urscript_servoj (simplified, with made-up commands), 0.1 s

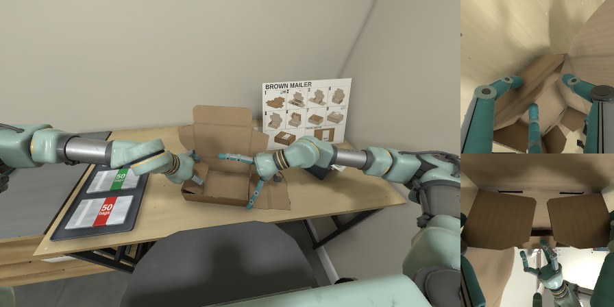R joints 69 58 -84 124 -99 39 89, 427 -80 75, 17 80 -58, -79 46 41, 142, tips 0 -108 127, 96 55 128, -95 55 129. L joints 97 37 -108 131 -145 74 67, 462 73 70, 42 -28 -86, 85 -21 48, 67, tips 0 54 147, 35 -16 148, -24 -22 148. Torso joints 290. Base. Camera 105 -11 527, 69 -9 -72, -13 -99 0
right: servoj([1.2000, 1.0077, -1.4595, 2.1700, -1.7299, 0.6878, 1.5509])
right: rq_move(0)
right: set_thumb([0.000, -0.108, 0.127])
right: set_index([0.096, 0.055, 0.128])
right: set_middle([-0.095, 0.055, 0.129])
left: servoj([1.6940, 0.6377, -1.8771, 2.2861, -2.5249, 1.2994, 1.1707])
left: rq_move(135)
left: set_thumb([0.000, 0.054, 0.147])
left: set_index([0.035, -0.016, 0.148])
left: set_middle([-0.024, -0.022, 0.148])
set_torso([0.290])
set_base([0.000, 0.000, 0.0000])

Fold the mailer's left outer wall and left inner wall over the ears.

right: servoj([1.1974, 1.0079, -1.4592, 2.1714, -1.7391, 0.6800, 1.5626])
right: set_thumb([0.000, -0.109, 0.127])
right: set_index([0.095, 0.055, 0.128])
right: set_middle([-0.095, 0.056, 0.129])
left: servoj([1.6918, 0.6365, -1.8773, 2.2860, -2.5263, 1.2981, 1.1724])
left: rq_move(138)
left: set_index([0.022, -0.020, 0.145])
left: set_middle([-0.036, -0.015, 0.146])
set_base([0.000, 0.000, -0.0001])
